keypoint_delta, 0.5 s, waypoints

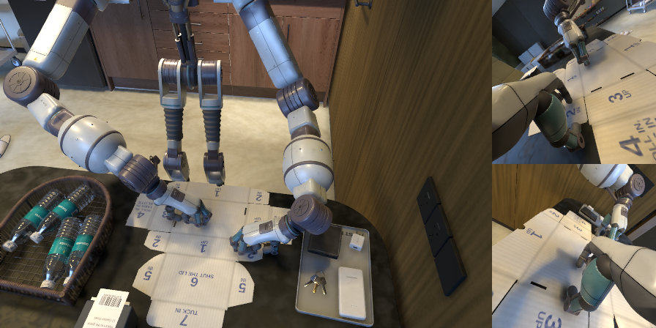R -184 906 660, 1 100 -1, 97 -1 -22, 31, tips 23 22 135, 24 93 136, 8 55 93. L 21 905 551, -14 99 0, 99 14 4, 32, tips 23 -21 135, 24 -94 138, 8 -54 93. Base. Camera 910, 0 70 72, 100 0 0

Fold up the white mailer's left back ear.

R499512500494500501502500499t501499502i499502504m500500500 L485470499496499502504501502t502499501i500500500m500500500 B500500500
